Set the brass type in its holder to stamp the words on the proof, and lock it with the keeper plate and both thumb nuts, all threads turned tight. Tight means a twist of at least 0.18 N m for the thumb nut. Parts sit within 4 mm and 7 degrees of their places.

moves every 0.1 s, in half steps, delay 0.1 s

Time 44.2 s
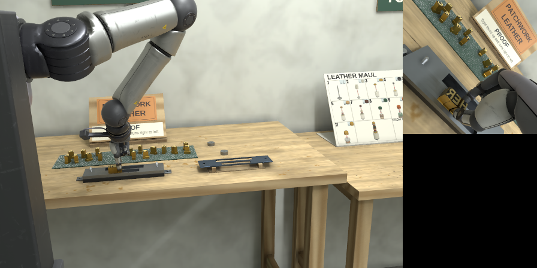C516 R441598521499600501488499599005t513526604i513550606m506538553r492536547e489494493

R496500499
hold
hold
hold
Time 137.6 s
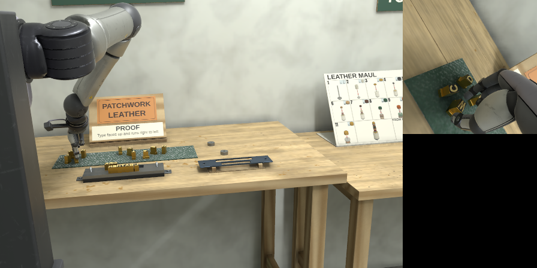C516 R400601555500600500463500593015t512520604i513560606m505537562r492534555e454499516

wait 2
Rt501505500i500494500
hold
Rt500505500i500494500
Rt500504500i500494500
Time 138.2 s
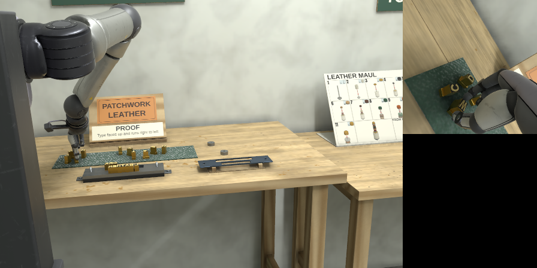C516 R400601555500600500463500593010t513523604i513556606m505537562r492534555e454500516

Ri501494500
hold
Rt501504499i501495498
Rt501508498i501491497m500500498r500500498
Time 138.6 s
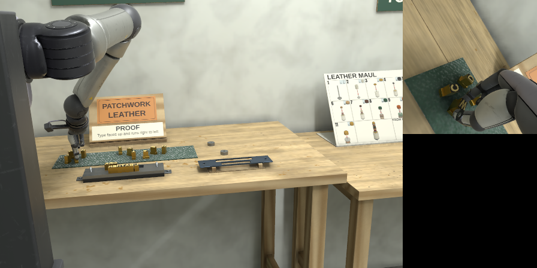C516 R400601555500600500463500593006t512525605i513551606m505537562r492534555e454500516

Rt501512496i501489495m500500497
Ri501489496r500500497
Rt501512496i502488496m500500497
Rr500500498
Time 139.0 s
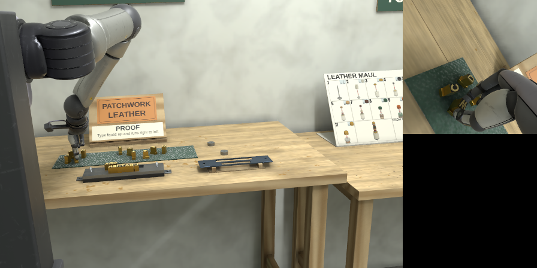C516 R400601555500600500463500593005t513526604i513550605m505537560r492534553e454500516

Rm500500497r500500498
hold
Rt501511497m500500498r500500498
Rm500500498r500500498
hold
Rt501512496m500500498r500501498
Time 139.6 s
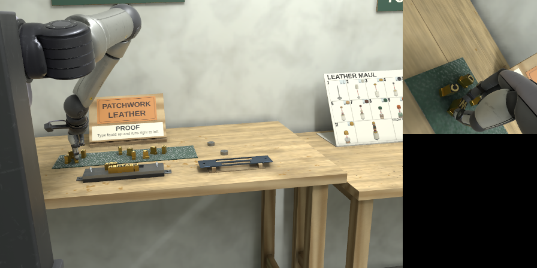C516 R400601555500600500463500593005t513526604i513550605m505537555r492534549e454500516

R498490499
R498474499
R498458499
R500448497t501511497m500501499r500501499
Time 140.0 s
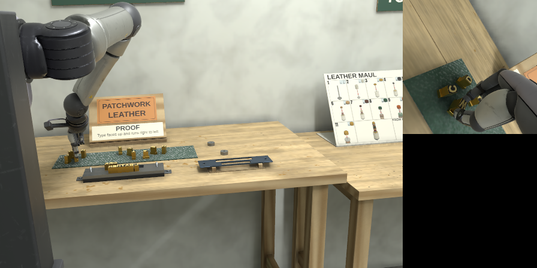C516 R400598555500600500463500593005t513526604i513550606m505537554r492535548e454497515

R502450494500494500500
R509458489500480500500
R520472482500458500500
R532484477500434500500t502513496i502489496
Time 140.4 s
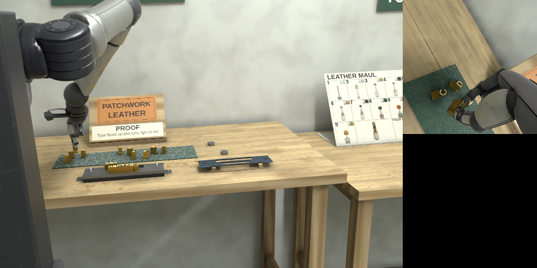C516 R401592555500600500458500591005t513526604i513550605m505538553r492536547e455492514

R540492470500418500500
R544496469500408500500
R545498467500406500500t501512497
R545500464500406500500
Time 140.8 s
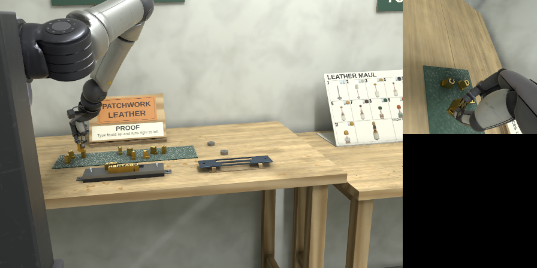C516 R407591551500600500423500564005t513526604i514550606m505538553r492536547e463489510

R545500464500406500500e527506489
R545498464498406499500e518506494
R546498466498404499500e508508499
R546498466498404499500e503512503
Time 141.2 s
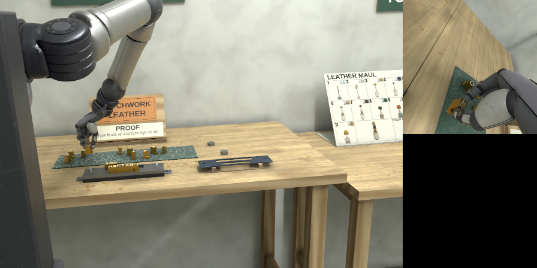C516 R414591545500600501401500516005t513526604i514550606m505538553r492536547e469490508

R546500466498406499500e498514506
R546498466500406500500e492514509
R543498466500406500500
R543498466500406500500
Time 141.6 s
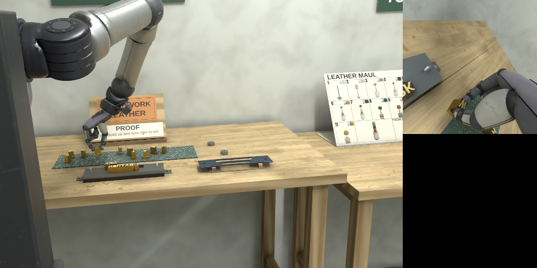C516 R422591540500600501407500464005t513526604i514550606m505538553r492536547e469492508

R543498466498406499500
R545498467498406499500
R545498467498404499500
R543498466498404499500
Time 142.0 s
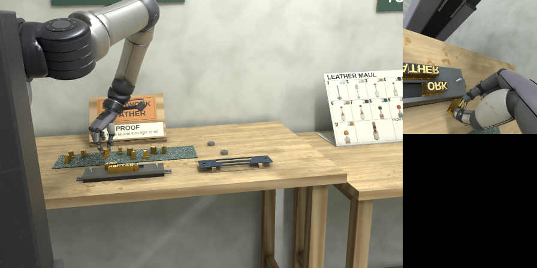C516 R430591535500600500437500422005t513526604i514550606m505538553r492536547e466493510

R543498466500406500500
R543498466500406500500
R541498469500414500500
R534500474501428498500
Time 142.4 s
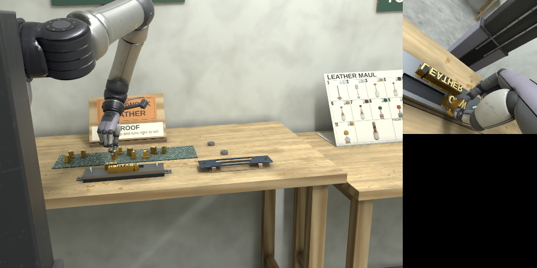C516 R437591530499600500485500401005t513526604i514550606m505538553r492536547e463493511

R524502481501448498500
hold
hold
R500500497498496499500
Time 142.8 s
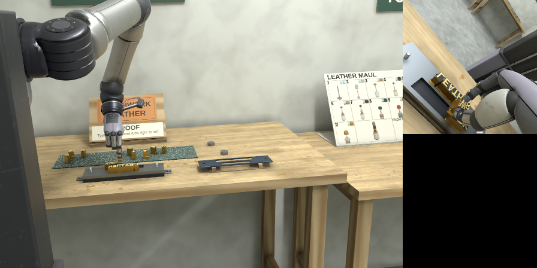C516 R441591527499600501513501401005t513526604i514550606m505538553r492536547e461490512

hold
R498498499
Rt502512496
hold
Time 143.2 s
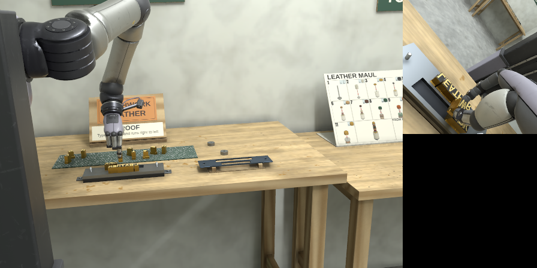C516 R441591527500600500515500401005t513526604i514550606m505538553r492536547e461491512

R497500500497506497500
R494502501493510496500
R494508501491510495500
R496514502490506497500
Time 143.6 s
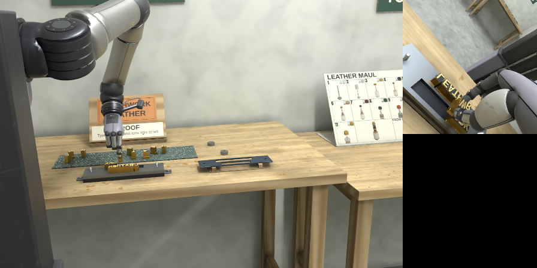C516 R441592527501600498511497401005t513527604i514550606m505538553r492536547e460491512

R497520503488502498500
R497522503488500498500
R499520502
R498516499
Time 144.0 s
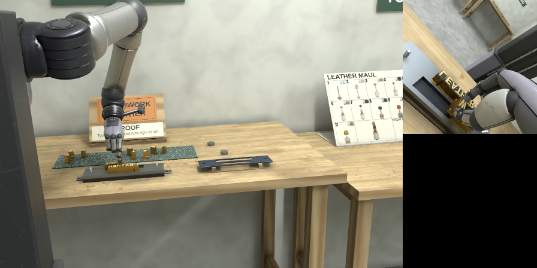C516 R441595528502600491510491401005t513527604i514550606m505538553r492536547e458496514

R498510499
R498506499
R497504500
R497502503
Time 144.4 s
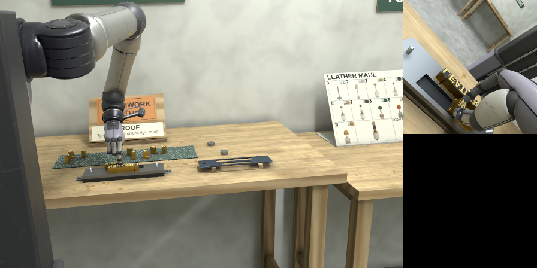C516 R441597528502599490510490401005t513527604i514550606m505538553r492536547e457499515

R497504500506500499500
R498504496512500502500
R498504493516500503500
R496504492519500502500
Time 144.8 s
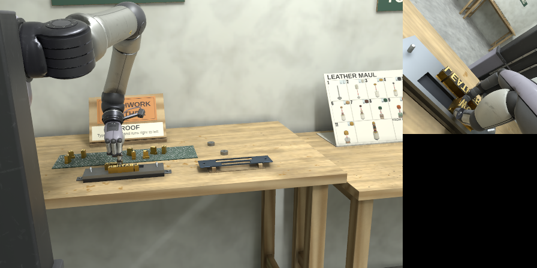C516 R441598528502600493510493401005t513527604i514550606m505538553r492536547e457499515

R494504492
R492504494
hold
R495500496
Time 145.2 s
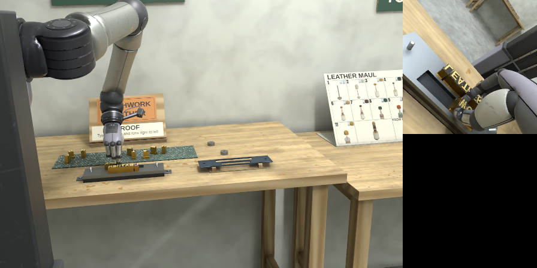C516 R440599527501600500510500401005t513527604i514550606m505538553r492536547e459496514

hold
hold
Rt500494500i500501500
Ri500501500
Rt500493500
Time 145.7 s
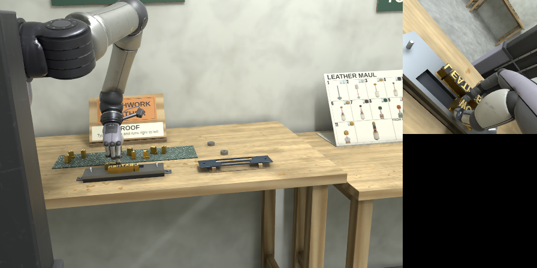C516 R440599527501600500510500401008t513523604i514550605m505538553r492536547e458496514

Rt500493500i500501500
Rt500497500
Rt499500500
hold
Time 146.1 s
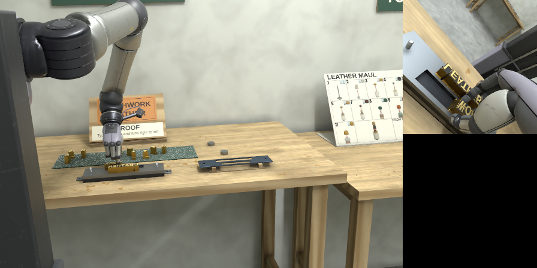C516 R440599527501600500510500401014t513517604i514549605m505538553r492536547e458496514

hold
Rt500501500
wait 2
R498496499
R500492497
R498484496
R498476496
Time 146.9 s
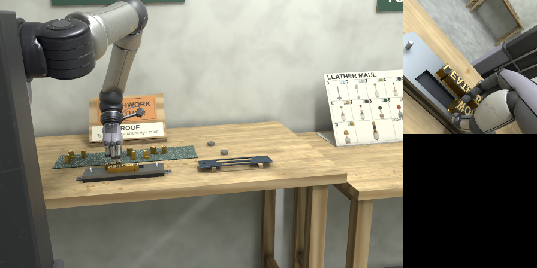C516 R440598527501600500510500401012t513519604i514550605m505538553r492536547e459496514

R498474499
R497476500500504500500
R493478505500516500500
R486480511500532500500
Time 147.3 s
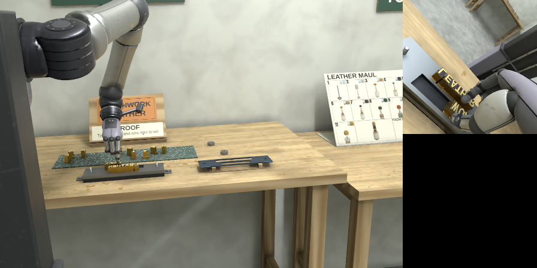C516 R440595527501600500509500400013t513519604i514550605m505538553r492536547e459493513

R475484524500556500500
R466490532500576500500
R463496539500590500500
R461498541500594500500
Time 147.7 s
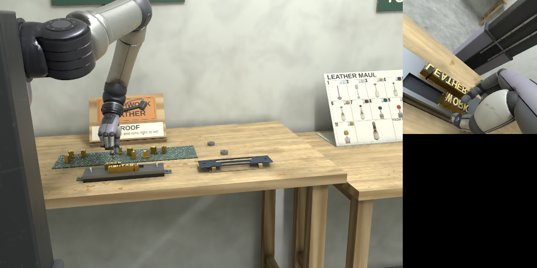C516 R436592531501600500478500402013t513519604i514550605m505538553r492536547e461493512

R461498541500596500500
R460498540502596501500
R461498541502596501500
R461498541502596501500
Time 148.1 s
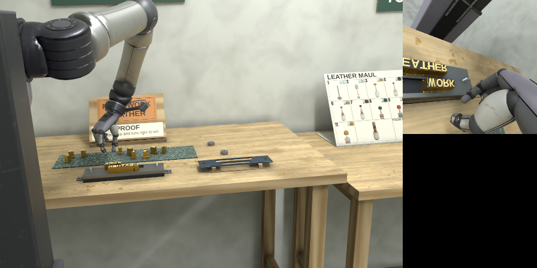C516 R430592537501600500432500427013t513519604i514550605m505538553r492536547e465495511

R461498541502598501500
R460498540502598501500
R461498538500598500500
R460498540500596500500
